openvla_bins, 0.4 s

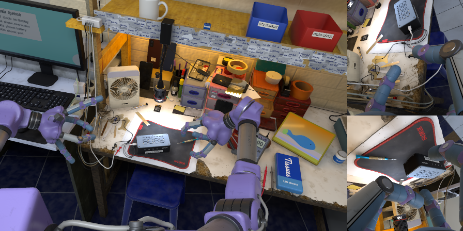R 86 95 1065, -61 40 68, -78 -44 -44, 6, tips 0 26 143, 62 0 179, 0 52 179, -62 0 179. L -321 63 1014, 79 24 56, 39 52 -76, 34, tips 0 30 179, 146 0 157, 0 -24 179, -146 0 157. Camera 1633, 10 -74 -67

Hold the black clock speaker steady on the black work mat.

68 120 145 125 99 115 9 128 128 128 128 128 128 128 128 128 128 128 128 156 161 150 136 146 136 16 128 121 124 125 128 129 128 139 122 131 128 129
